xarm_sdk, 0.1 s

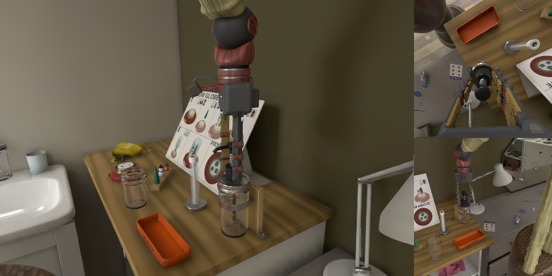R 495 233 161, -1 -1 -100, 34 94 -1, 48. Camera 213 -225 382, 42 87 -28, 90 -44 -3
arm.set_servo_cartesian([495.2, 232.6, 160.6, -179.5, -0.6, 160.1])
arm.set_gripper_position(309)

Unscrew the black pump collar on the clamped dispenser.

arm.set_servo_cartesian([494.0, 232.2, 156.4, -179.6, -0.4, 160.2])
